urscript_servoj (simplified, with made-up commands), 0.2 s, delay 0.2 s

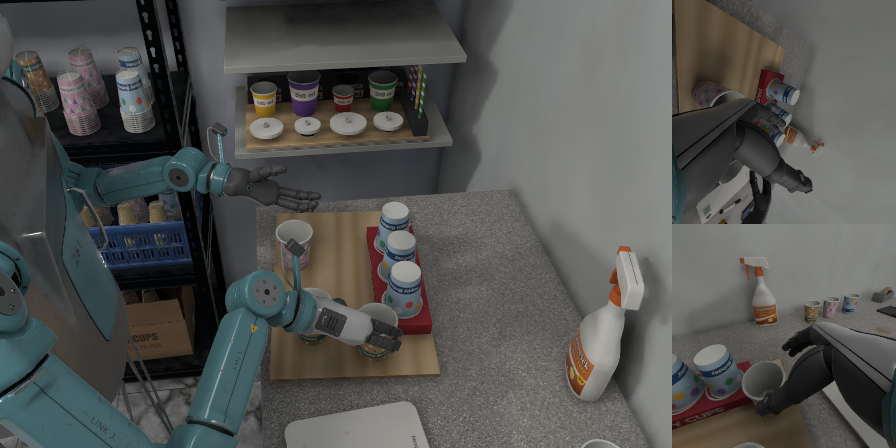R joints 31 31 -49 115 -7 -82 121, 526 -161 1038, 56 41 -72, 59 -81 1, 88, tips 15 -4 125, 21 98 126, 4 99 126. L joints 2 23 -19 121 31 -30 149, 489 107 1135, 60 -67 43, -58 0 81, 88, tips 15 5 124, 21 -98 125, 4 -98 125. Torso joints 437. Base. Camera 263 -729 1812, 25 70 -67, 94 -33 1
right: servoj([0.5342, 0.5472, -0.8500, 2.0043, -0.1212, -1.4385, 2.1199])
right: rq_move(21)
right: set_thumb([0.015, -0.004, 0.125])
right: set_index([0.021, 0.098, 0.126])
right: set_middle([0.004, 0.099, 0.126])
left: servoj([0.0379, 0.3940, -0.3274, 2.1069, 0.5439, -0.5178, 2.5987])
left: rq_move(20)
left: set_thumb([0.015, 0.005, 0.124])
left: set_index([0.021, -0.098, 0.125])
left: set_middle([0.004, -0.098, 0.125])
set_torso([0.437])
set_base([0.000, 0.000, 0.0000])

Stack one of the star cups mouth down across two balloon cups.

right: servoj([0.5380, 0.5378, -0.8610, 1.9839, -0.1326, -1.4347, 2.1335])
right: rq_move(23)
right: set_middle([0.004, 0.098, 0.126])
left: rq_move(21)
set_base([0.000, 0.000, -0.0001])
